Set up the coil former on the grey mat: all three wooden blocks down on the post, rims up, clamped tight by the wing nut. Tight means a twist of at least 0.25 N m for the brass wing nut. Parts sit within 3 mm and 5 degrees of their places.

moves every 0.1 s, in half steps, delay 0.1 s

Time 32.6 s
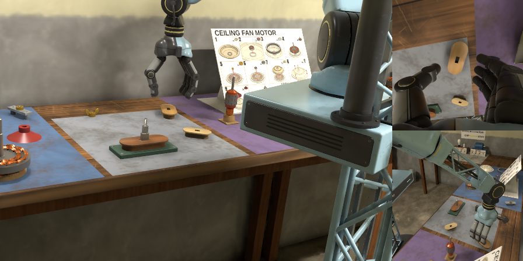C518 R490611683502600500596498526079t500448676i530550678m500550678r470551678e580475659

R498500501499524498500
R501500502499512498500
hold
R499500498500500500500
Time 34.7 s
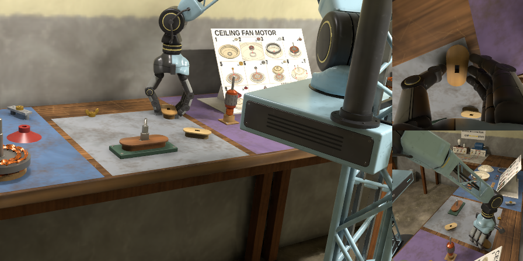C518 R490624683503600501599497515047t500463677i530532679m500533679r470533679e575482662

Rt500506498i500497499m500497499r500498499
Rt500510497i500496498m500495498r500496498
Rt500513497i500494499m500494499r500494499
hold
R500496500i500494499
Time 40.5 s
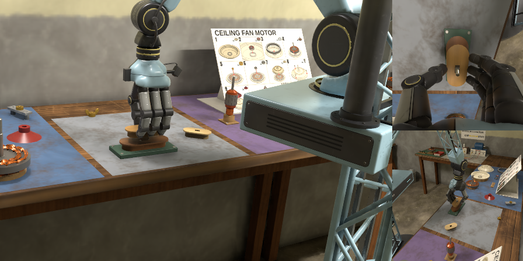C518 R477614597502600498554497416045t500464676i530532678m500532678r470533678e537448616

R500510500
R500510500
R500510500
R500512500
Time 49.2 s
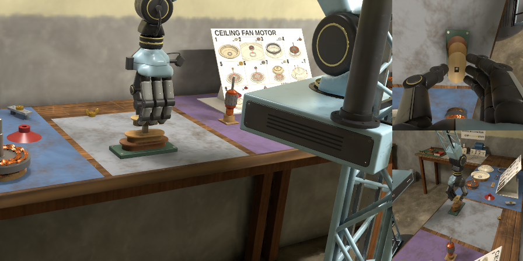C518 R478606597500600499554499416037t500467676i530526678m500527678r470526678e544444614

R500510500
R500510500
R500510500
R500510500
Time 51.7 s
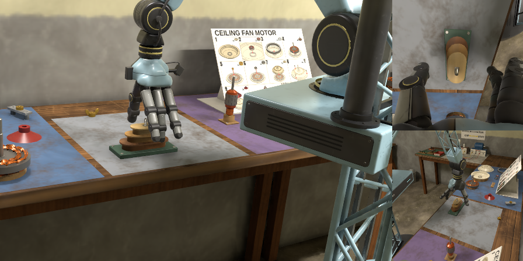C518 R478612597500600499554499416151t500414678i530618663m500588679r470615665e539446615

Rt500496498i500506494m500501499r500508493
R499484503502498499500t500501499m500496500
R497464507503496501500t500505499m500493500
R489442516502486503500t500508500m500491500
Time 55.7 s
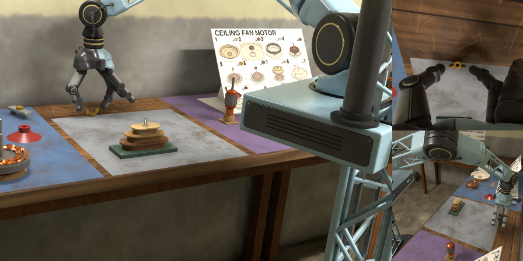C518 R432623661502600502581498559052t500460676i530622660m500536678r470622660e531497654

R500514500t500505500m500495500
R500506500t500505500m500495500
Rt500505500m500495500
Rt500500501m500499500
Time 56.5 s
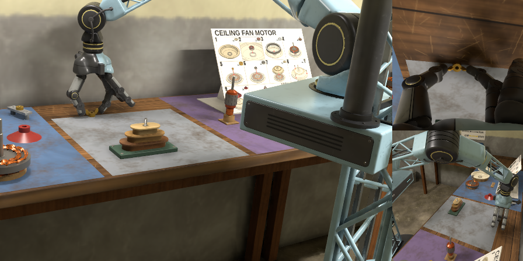C518 R431625661502600502581497559042t500465676i530619662m500530678r470619662e531498654

Ri500494505r500493505
R500484500i500497502r500495504
R502462499r500493505
R512440485i500501499r500494504
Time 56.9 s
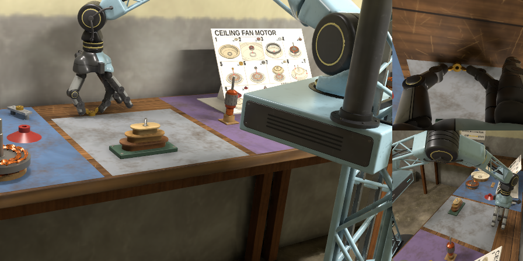C518 R431621661501600502581498559042t500465676i530609669m500530678r470611668e532496653

R526426467r500498501
R541424445r500499500
R553428426i500503498r500498501
R563440417r500496502
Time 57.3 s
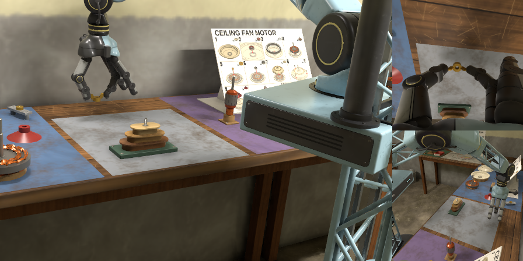C518 R439607651501600503581498559042t500465676i530607671m500530678r470607670e539482650

R566448410499502498500r500495502
R570460408e538426464
R569472404r500496502e533432462
R571486403e528442463
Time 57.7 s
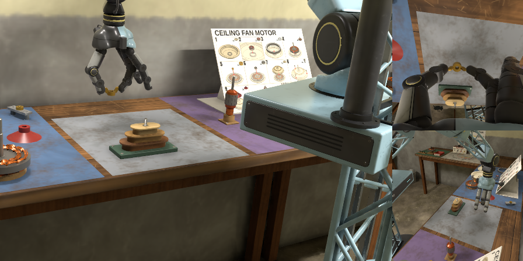C518 R453598632501600503581497558042t500465676i530609670m500530678r470602673e548465642

R572498402e522450464
R572506402
R571506400
R567508408
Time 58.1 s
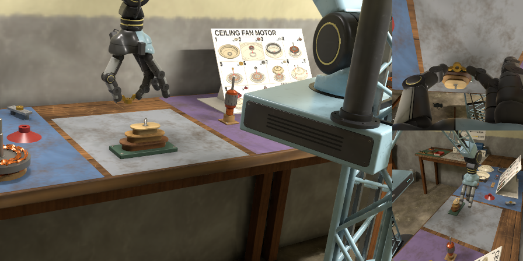C518 R467599612501600503581497558042t500465676i530609670m500530678r470600674e552455634

R560506419
R545506440
R531504459
R517502478
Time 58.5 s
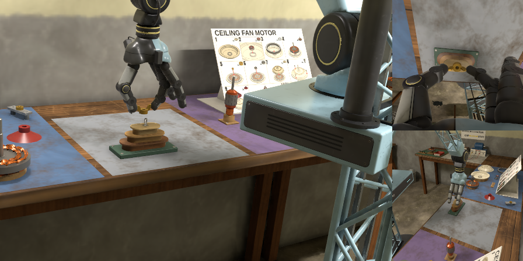C518 R477600599501600503581497558042t500465676i530609670m500530678r470600674e552450628

hold
R501500497
R500500500
hold
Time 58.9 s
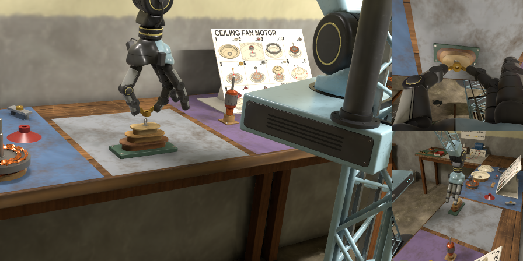C518 R478600598502600502581497558042t500465676i530609670m500530678r470600674e552449628

R500500500500502500500
R500500500
hold
hold
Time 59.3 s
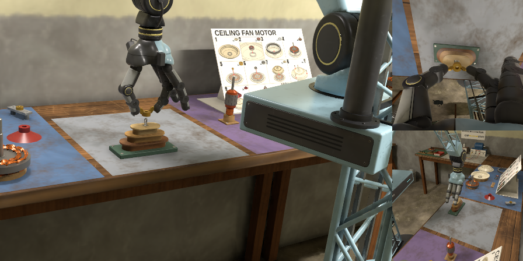C518 R478600598502600502582497558042t500465676i530609670m500530678r470600674e552449628

R500500500
R499502498501500502500
R499504498
R501508497
R502510499
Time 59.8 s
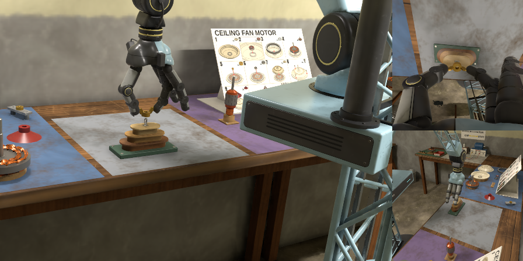C518 R478601597501600503582498558042t500465676i530609670m500530678r470600674e552449627

R500510500
R500508500
R500510500
R500510500
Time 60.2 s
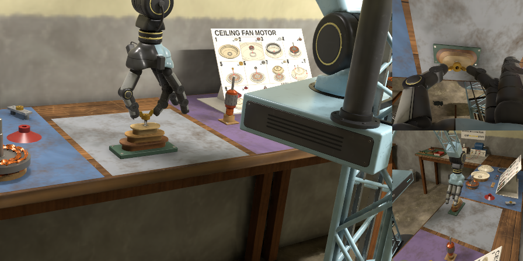C518 R478603597501600503582497558042t500465676i530609670m500530678r470600674e550450628

R500510500
R502510499
R502510499
R500510500
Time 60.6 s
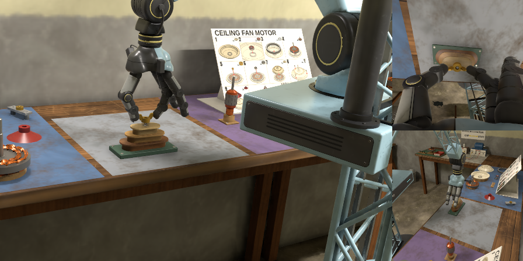C518 R478605597501600503582498558042t500466676i530609670m500530678r470600674e549451628

R500510500
hold
R500498500
R500498500
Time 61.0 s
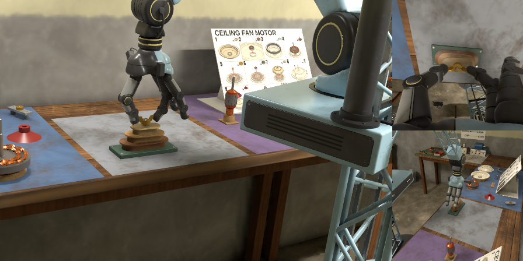C518 R478606597501600503582498558042t500466676i530609670m500531678r470600674e548452629

hold
hold
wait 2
R500500500500526500500
R500500500500556500500
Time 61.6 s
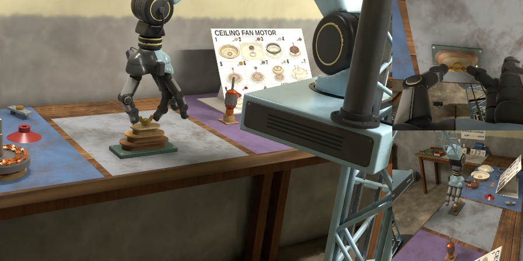C518 R478606597501600503582498557042t500466676i530609670m500531678r470600674e548451628

R499502498502580499500
R500502500502588499500
R500500500502584499500
R498500501500570500500
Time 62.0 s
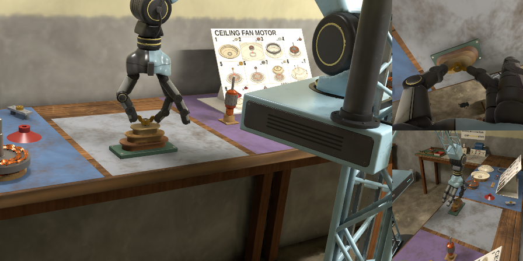C518 R478606597503600502600497504042t500466676i530609670m500531678r470600674e545447620

R498502501500542500500
R500502500
R500500500500502500500
hold
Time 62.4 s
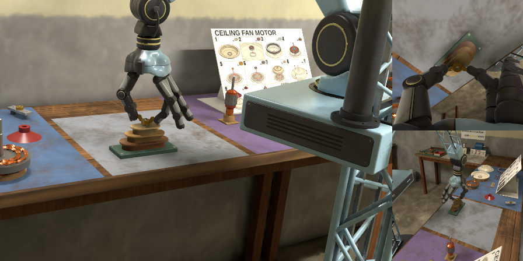C518 R478606597503600501597497478042t500466676i530609670m500531678r470600674e544446618

Rt500503499m500494499
Rt500501500i500501500m500498500
Rt500499500m500501500
hold
Rt500499500i500499501m500501500
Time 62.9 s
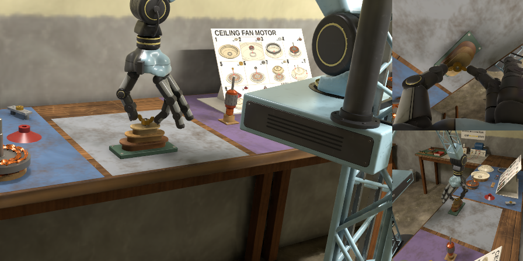C518 R478606597503600501598497478045t500465676i530609669m500532678r470600674e544446618

Rt500499500i500500501m500501500
Rt500496500i500499501m500503500
Rt500495500i500505496m500505500r500508496
Rt500496500i500511492r500515491
Rt500498500r500516490
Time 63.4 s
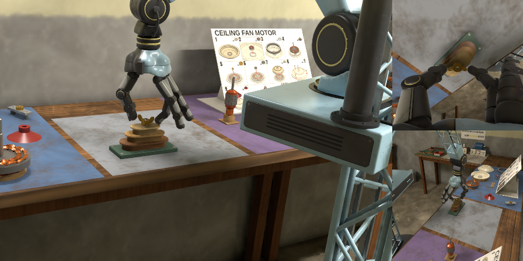C518 R478606597503600501598497478051t500461676i530609669m500536678r470604672e544446618

R500500500500496500500i500508494r500515489
R501498502498478501500i500505496r500511492
R501496502497456502500i500505496r500507494
R504496502496428500500i500505495
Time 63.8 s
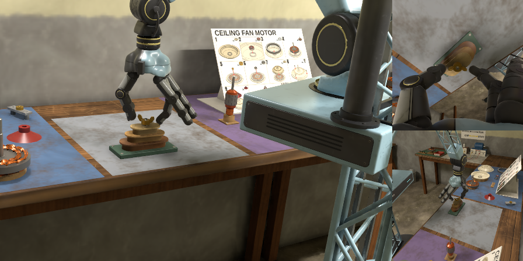C518 R478606597503600501599498488054t500460676i530619662m500538678r470623659e546447621

R504498502497408499500i500505495r500502498
R503500505498400501500i500505496r500504496
R507502507498400501500i500503497
R504500514500402500500i500505496
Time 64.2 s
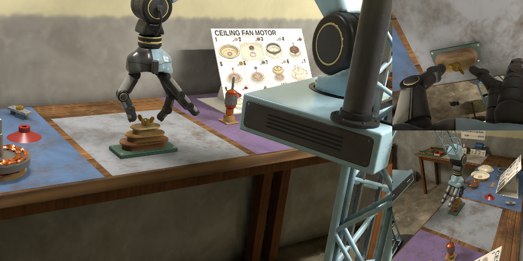C518 R478605598502600501586498550054t500460676i530622660m500538678r470622659e550453631

R497500521500408500500e521530544
R488500526498436501500
R485502529498472501500
R488500534
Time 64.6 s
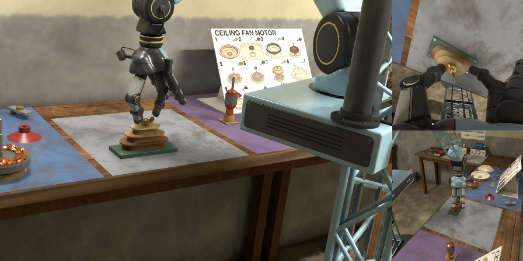C518 R477606603501600502547498588054t500460676i530625657m500538678r470622659e554459639

R498502542
R514500544
R528500537
R541500519t500503500
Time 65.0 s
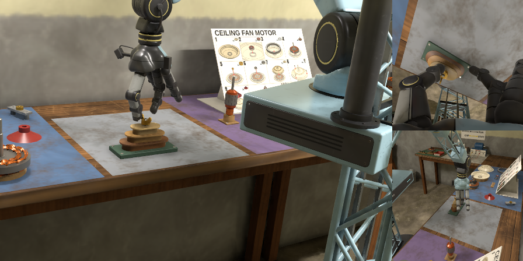C518 R478606610501600501547498588057t500458676i530625657m500538678r470622659e559460642

R547500503
R547500484t500504500
R537500469
R521500455
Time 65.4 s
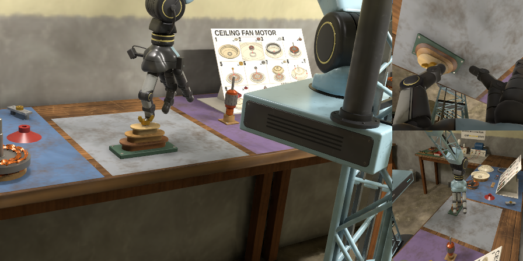C518 R487606610501600502547498588053t500461676i530625657m500538678r470622659e564456640

R504502450t500499500
R484500456
R469500466t500497500
R458500482t500496500
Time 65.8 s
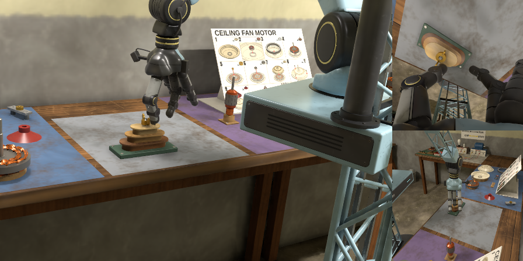C518 R486606602501600502547498588051t500464676i530625657m500538678r470622659e558455637

R453502497t500495500
R456502516
R465500534t500496500
R483500544
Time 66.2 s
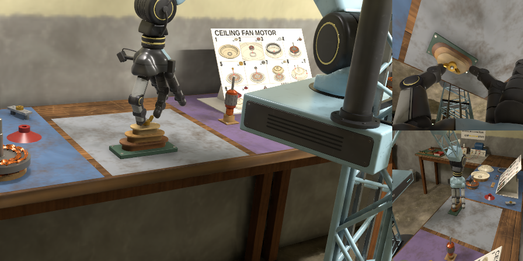C518 R478606602501600502547498588055t500459676i530625657m500538678r470622659e553459639

R500500548
R518500543t500501500
R533500533t500503500
R544500517t500504500
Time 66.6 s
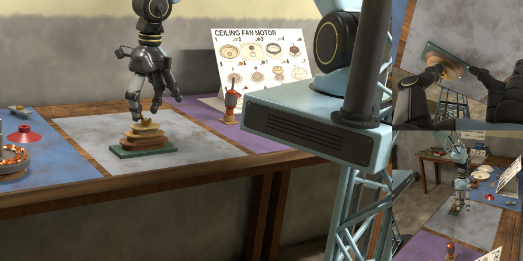C518 R478606611501600501547498588059t500456676i530625657m500538678r470622659e559460642

R548500500t500506499
R545500478t500506499
R535500466
R519500455
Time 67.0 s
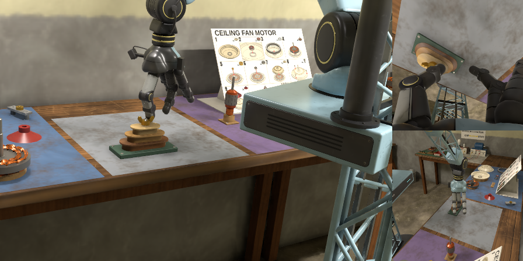C518 R487606610501600502547498588053t500461675i530625657m500538678r470622659e563456640

R501500450
R482500457t500498501
R467502467t500497501
R455502486t500496502
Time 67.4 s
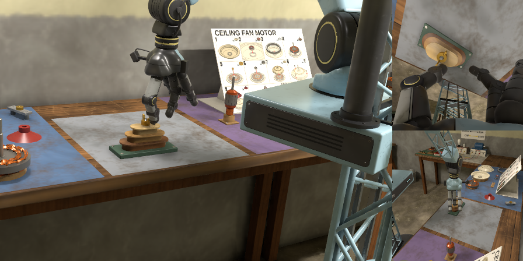C518 R486606601501600502547498588051t500464675i530625657m500538678r470622659e557455637

R452502502t500495501
R458500520
R468500535t500496500
R485500543
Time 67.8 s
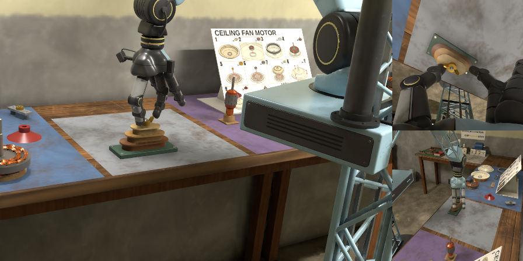C518 R477606602501600502547498588055t500459676i530625657m500538678r470622659e553460639

R502502548
R521500544t500502500
R537500531
R545500514t500504500
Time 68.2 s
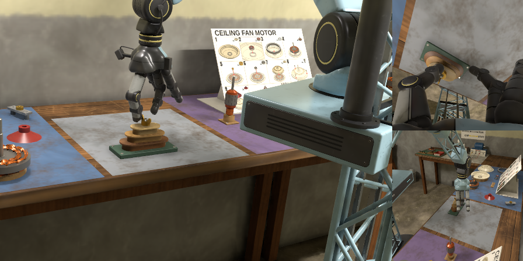C518 R479606611501600501547498588059t500456676i530625657m500538678r470622659e559460642

R547500496t500505500
R545500474t500505500
R533498462
R514500455t500501500
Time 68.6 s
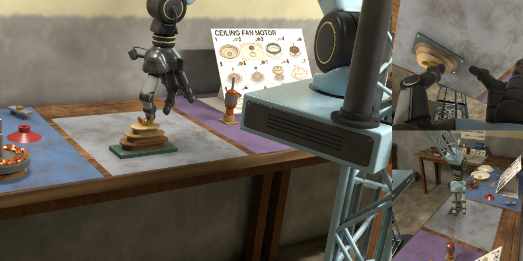C518 R487606610501600502548498588053t500461676i530625657m500538678r470622659e563456640

R497502450
R478502457t500498500
R463500469
R456500487t500496500
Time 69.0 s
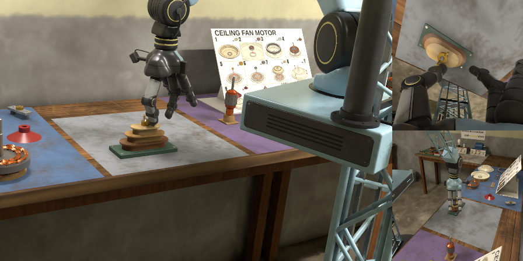C518 R486606601501600502547498588051t500463676i530625657m500538678r470622659e557456637

R454500506
R460502523t500496500
R470500538
R489500545
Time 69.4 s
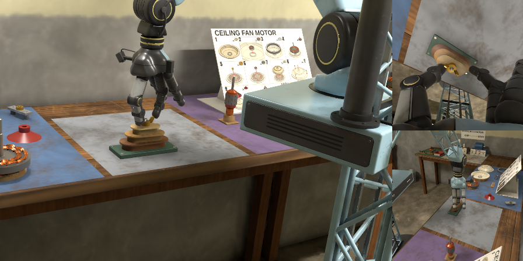C518 R477607603501600502547498588055t500459676i530625657m500538678r470622659e553460640

R507500548
R525500539t500501499
R537500528t500503499
R545500511
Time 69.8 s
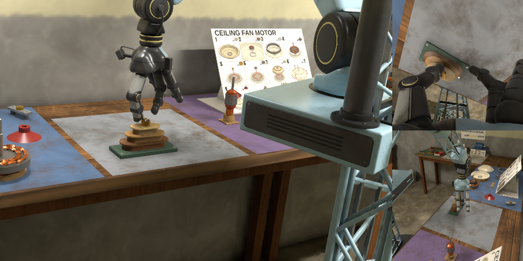C518 R479607611501600501547498588059t500456676i530625657m500538678r470622659e559460642

R548500493t500505500
R541500471t500504500
R531500459t500504500
R510500453
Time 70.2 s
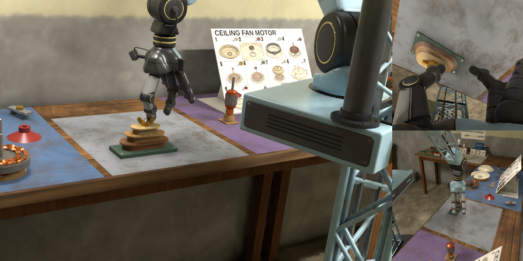C518 R487607609501600502548498588053t500461675i530625657m500538678r470622659e563456640

R493502452
R475502461t500498501
R462502474t500496501
R460500490t500495501
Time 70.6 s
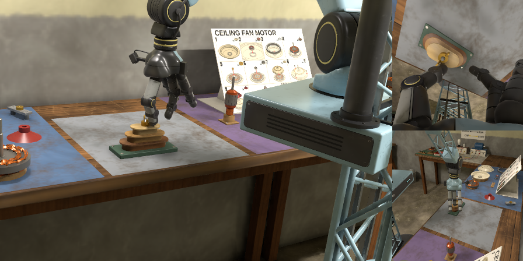C518 R485607601501600502547498588050t500464675i530625657m500538678r470622659e556456638

R466500503
R484500505t500495500
R501500502
hold
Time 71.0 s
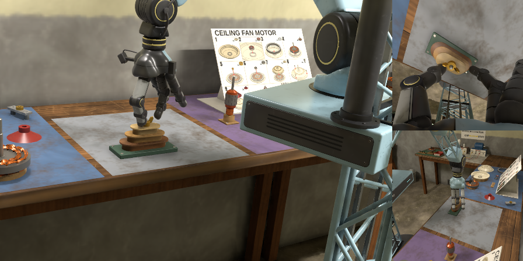C518 R480607601501600502547498588055t500460676i530625657m500538678r470622659e554458638

Rt500499500
Rt500501500
Rt500502500
R502498499t500501500m500499500r500503497
R499500498t500504500m500495500
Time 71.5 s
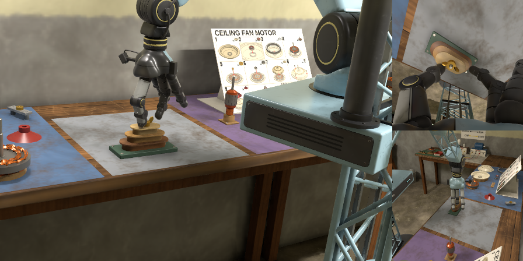C518 R481607600501600502547498588055t500459676i530625657m500538678r470622660e554458638

R498500497t500507500m500492500
R495500496t500510500m500489500r500503497
R494500494t500511500m500489500
R494500494t500512500m500494500
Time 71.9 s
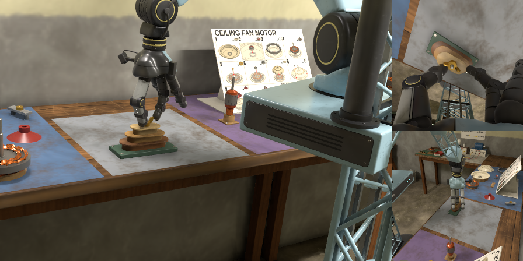C518 R480607600501600502547498588036t500467676i530625657m500527678r470621660e553458638

R495500496t500505500m500494500
R496500498t500506500
R496500498t500505498i500499501m500493498r500503497
R495500496t500508498i500495504m500490497r500501499
